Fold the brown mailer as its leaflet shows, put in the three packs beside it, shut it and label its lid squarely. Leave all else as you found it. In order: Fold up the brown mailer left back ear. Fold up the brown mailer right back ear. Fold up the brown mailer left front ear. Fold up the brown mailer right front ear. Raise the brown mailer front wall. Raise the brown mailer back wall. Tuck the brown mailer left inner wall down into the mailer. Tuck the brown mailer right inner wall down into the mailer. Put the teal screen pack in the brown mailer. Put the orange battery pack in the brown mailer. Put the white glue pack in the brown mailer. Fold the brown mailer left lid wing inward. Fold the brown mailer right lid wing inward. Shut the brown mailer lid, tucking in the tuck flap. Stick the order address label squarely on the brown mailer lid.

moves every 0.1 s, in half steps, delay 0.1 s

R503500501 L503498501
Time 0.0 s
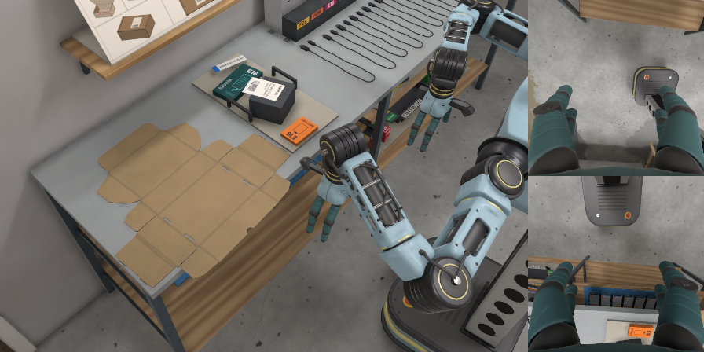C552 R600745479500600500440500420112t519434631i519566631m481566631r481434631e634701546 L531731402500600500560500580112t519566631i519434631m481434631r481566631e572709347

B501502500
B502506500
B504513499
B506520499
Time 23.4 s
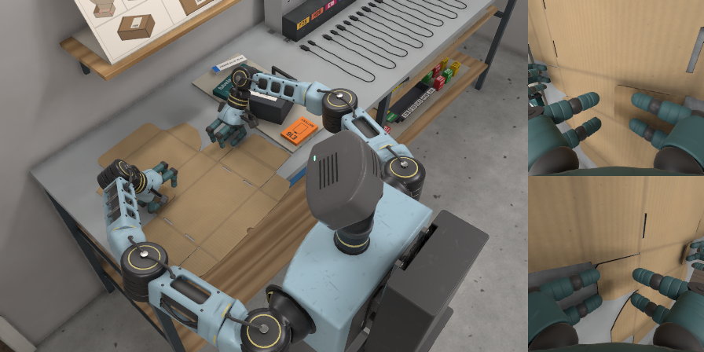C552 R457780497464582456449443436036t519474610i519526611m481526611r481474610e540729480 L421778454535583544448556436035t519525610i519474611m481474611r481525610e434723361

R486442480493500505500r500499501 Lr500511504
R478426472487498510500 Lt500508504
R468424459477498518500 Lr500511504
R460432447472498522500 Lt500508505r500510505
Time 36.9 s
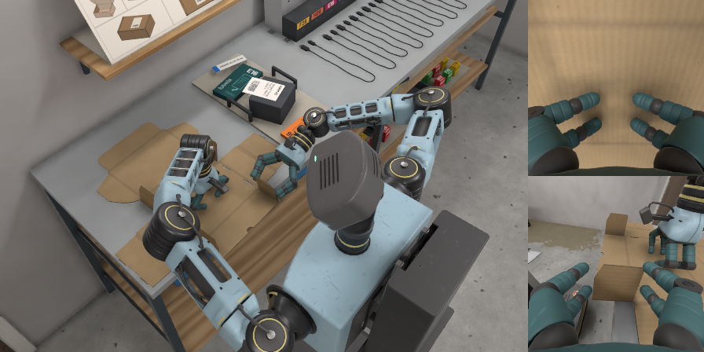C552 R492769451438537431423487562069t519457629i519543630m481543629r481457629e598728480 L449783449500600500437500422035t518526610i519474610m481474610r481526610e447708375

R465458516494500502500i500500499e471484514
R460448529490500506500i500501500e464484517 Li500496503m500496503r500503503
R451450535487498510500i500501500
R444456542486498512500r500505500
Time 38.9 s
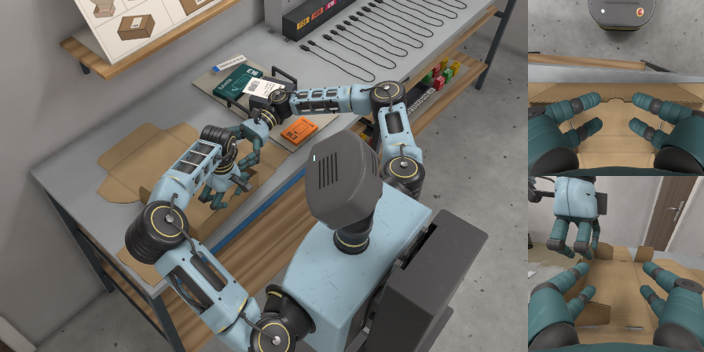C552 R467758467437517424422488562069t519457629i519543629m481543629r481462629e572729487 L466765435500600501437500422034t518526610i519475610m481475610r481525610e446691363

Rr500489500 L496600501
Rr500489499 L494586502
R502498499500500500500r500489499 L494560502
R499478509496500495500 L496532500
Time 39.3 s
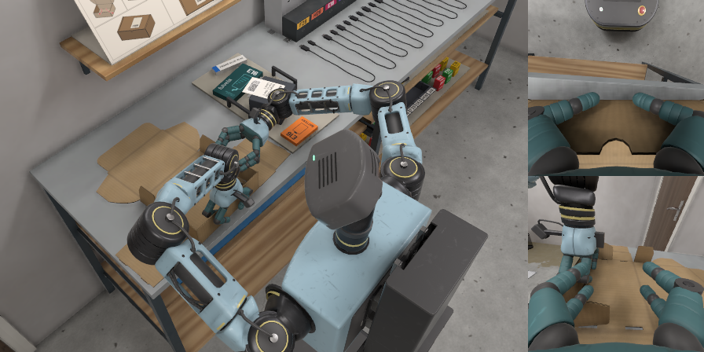C552 R467758467437517424422489562069t519457629i519543629m481543629r481458630e572728487 L466782435500600500437500422036t518526611i519474610m481474610r481526611e445699368

R482464525492504486500
R447464549488512477500r500497500e442470501 L499512498m500499501
R415480566491520471500r500505500e407450494 Le501504504
R398502573495526472500r500507500e386442485
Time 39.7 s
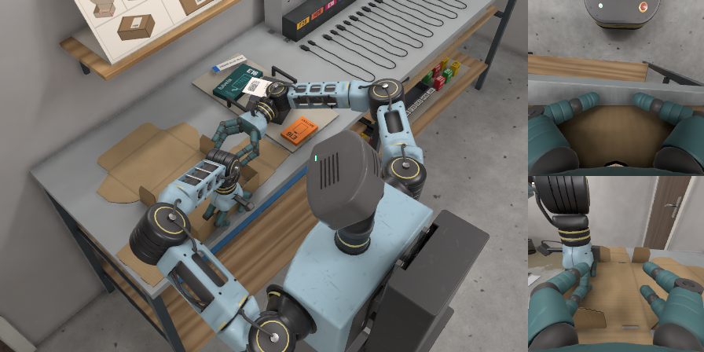C552 R462753472436520425424499565069t519457629i519543629m481543629r481450629e564724487 L466784436499600500437500422036t518526611i519474610m481474610r481526610e445699368

R399522571503526475500e386456474 Li500499501r500502502
R412546559506524478500r500504500e396486471 Lm500498502
R435566541508518482500e412510473
R465582520508512482500e439522481
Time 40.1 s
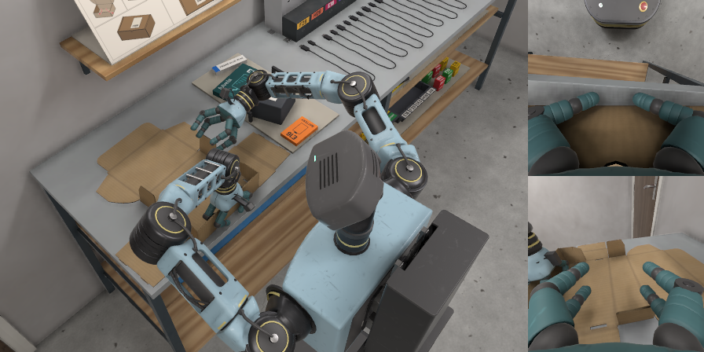C552 R446757484431529434434510574070t519457629i519543629m481543629r481456629e546720482 L466784436499600501437500422037t518526611i519473611m481474610r481525610e445699368

R493568503507504484500
R516526487503500492500 Lt500501501
R532482477498496501500 Lm500497503r500503503
R543456468492492507500
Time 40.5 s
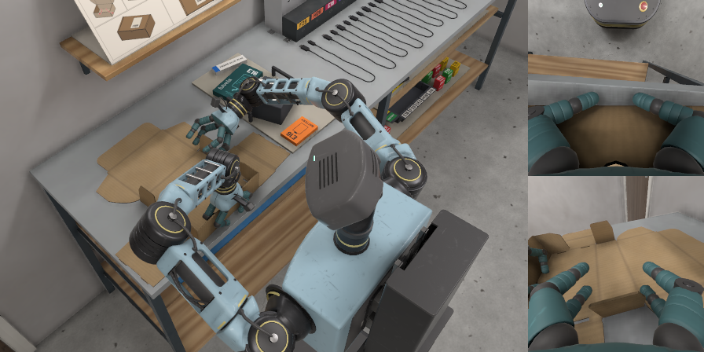C552 R445766485431536437436513576070t519457629i519543629m481546629r481457629e545720482 L466784436499600501437500422037t518527611i519473611m481474610r481525610e445699368

R552452462489488511500 Li500501499
R557458454486486514500m500492501
R562468450484484515500m500489501 Lt501499499r500504503
R565482446484484513500m500486501 Lt500499499
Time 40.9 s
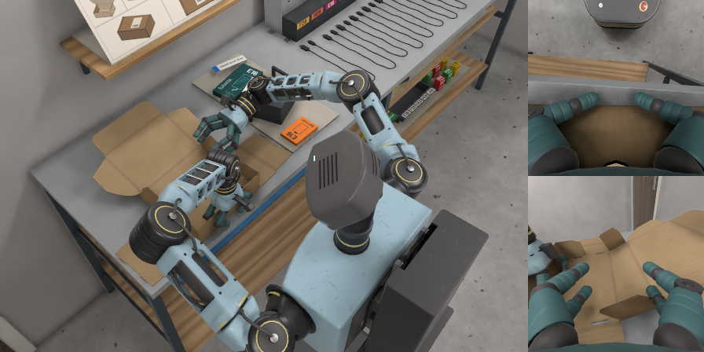C552 R453758479433528431431512572070t519457629i519543629m481552628r481457629e556717485 L466784436499600501437500422037t518527611i519474611m481474610r481525610e445698368

R563496447485482510500m500484501 Lm500496503
R556512452489484504500m500483501
R546522460496488506500m500484500
R535532469508492514500m500488500e525508503 Lr500505503
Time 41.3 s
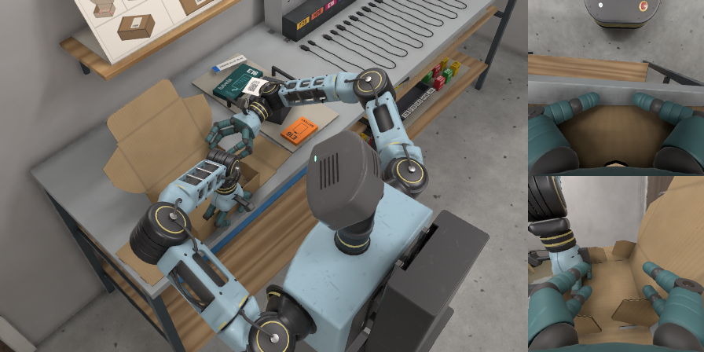C552 R462756471437519424425511565070t519457629i519543629m481544629r481457629e562718486 L466784436499600501437500422036t518526611i519474610m481474610r481525610e445699368

R522532478512496519500m500493500
R510524487m500498500
Rm500502500 Lm500495503r500505503
Rm500503500 Lr500506504
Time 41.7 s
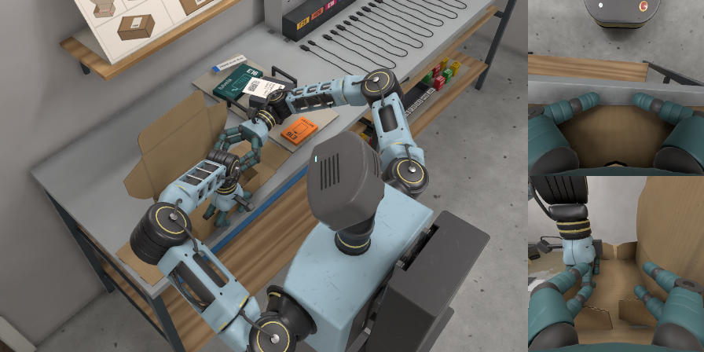C552 R467759467438517424423500563070t519457629i519543629m481535629r481459629e566718486 L466784436499600501437500422036t518526611i519474610m481474610r481525610e445699368

Rm500504501r500497501
Rm500505501r500496501
Rm500506500r500495501 L497512499
Rm500506500r500495500
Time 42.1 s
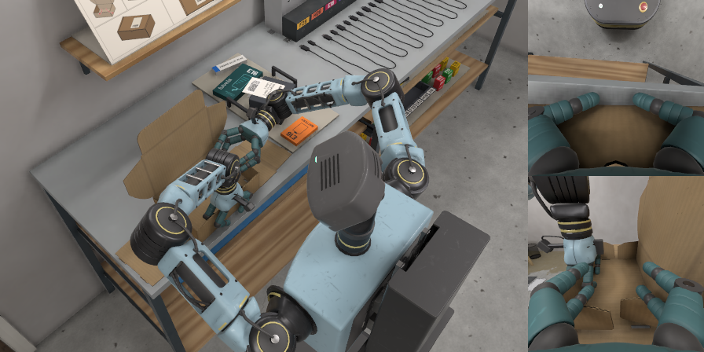C552 R467759467438518423422501563070t519457629i519543629m481537630r481460629e566718486 L466784436500600500437500422036t518526611i519474610m481474610r481525610e445699368

Rm500506500r500495500 Lr500507504
Rm500506500r500495500 L497510499m500494503
Rm500506500r500494500 L498474494
L498422490m500494503
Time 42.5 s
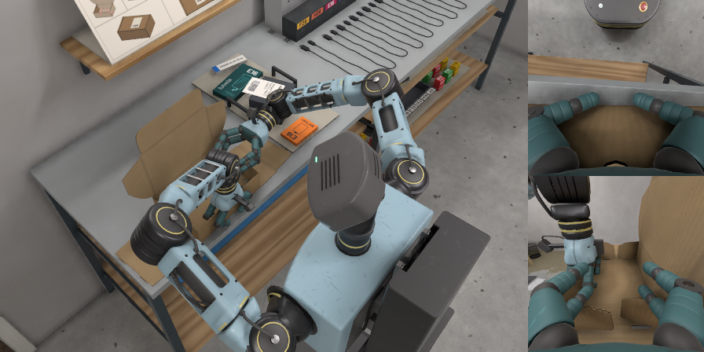C552 R467759467438518423422500563070t519457629i519543629m481540630r481458630e566718486 L466784436499600501437500422036t518526611i519474610m481474610r481525610e445699368

Rm500506500 L484380476m500497501r500504502
Rm500507499 L462368459m500501498r500498498
Rm500508499r500496499 L428400438m500502498r500497497
L399442424m500502498r500497497
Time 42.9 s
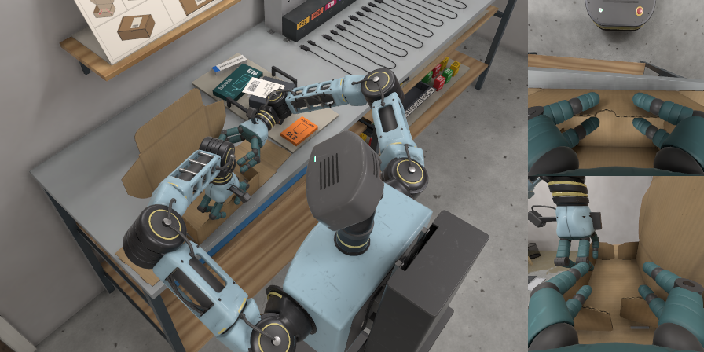C552 R467759467438518423422500563070t519457629i519543629m481542629r481456630e567718486 L462765431500600501437501422036t518526611i519474610m481472612r481529613e443690357

Rr500497499 L377476413
L369492408
Rr500498500 L366498407508502493500
Rt500498502i500503502m500508502r500496502 L367502405521500483500e461540358
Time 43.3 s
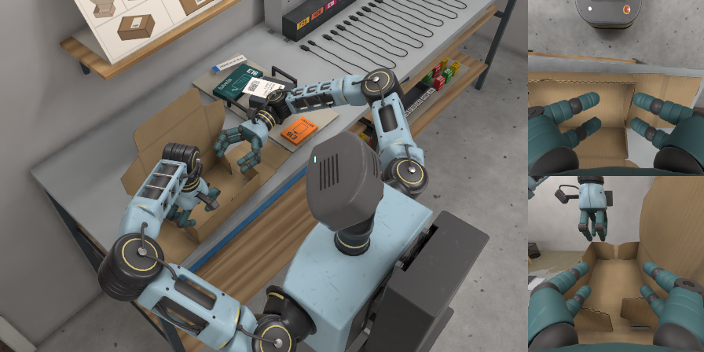C552 R467759467438518423422500563070t519457629i519543629m481543629r481455629e567718486 L442760417501600501437501422036t518526611i519474610m481474611r481526611e435692339

R507516506502500499500t500497502m500510502r500495502 L369506404538500470500
R512516513503500497500r500495502 L375510403550500458500
R519516520506500493500m500509500 L389538417554500457500
R520516524506502493500 L409574439549500461500
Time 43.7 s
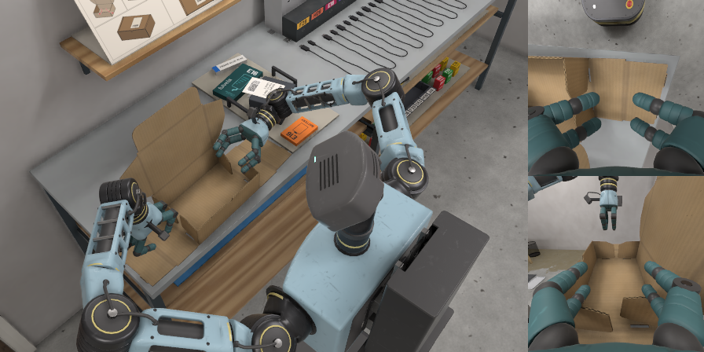C552 R467759467438519424422499563075t519454631i519546631m481547631r481453631e567718486 L423761403516597519439525425036t518526611i519474610m481474611r481526611e430701318

R517516521 L436596465536500473500
R510516515m500504500 L462596485525498481500
Rr500501501 L481568497513498490500
R503514503m500502500r500502501 L494536500
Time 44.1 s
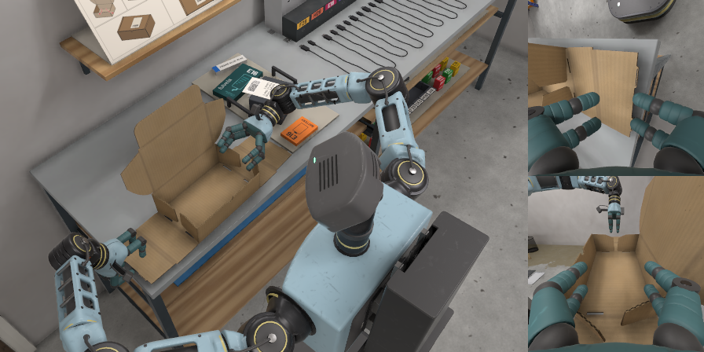C552 R470759471438523425423499564076t519454631i519546631m481549631r481450631e570717486 L410776395536583543448556436036t518526611i519474610m481474611r481526611e428717307

Rr500504500
Rm500501499r500504500 L501502502
Rm500500499r500505500
Rr500504500
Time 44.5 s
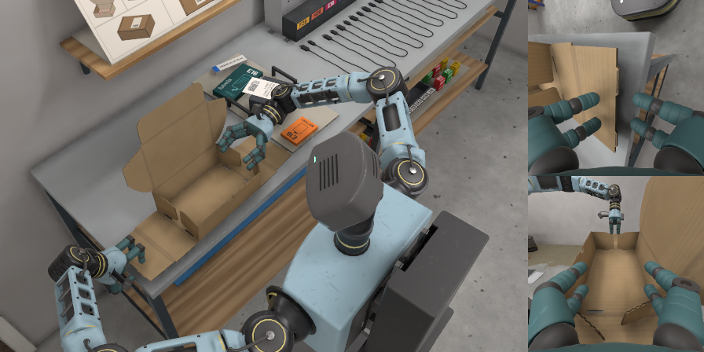C552 R470759471438523425423498564076t519454631i519546631m481549631r481452631e570717486 L409779395536582544449557436036t518526611i519474610m481474611r481526611e428717307

Rm500500499r500504500
Rm500501500 L501500502
Rm500500501 L500500504
hold
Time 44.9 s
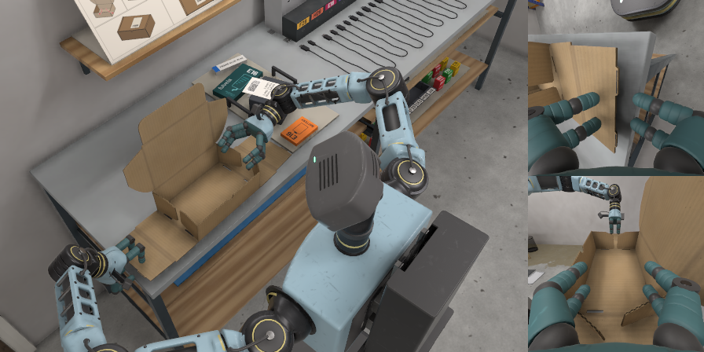C552 R470759471438523425423499564076t519454631i519546631m481547630r481454631e570717486 L409779395536582544449557436036t518526611i519474610m481474611r481526611e428717307

L500502504
hold
hold
Rr500502500
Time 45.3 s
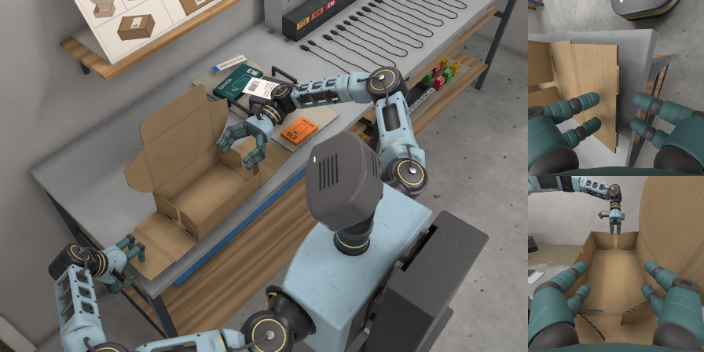C552 R470759471438523425423499564076t519454631i519546631m481545631r481454631e570717486 L409779396536582544448557436036t518526611i519474610m481474611r481526611e428717308

L507500508
L529500534
R499512496 L546496557e493488531
R488512486496498500500m500503500 L544484556e496480527
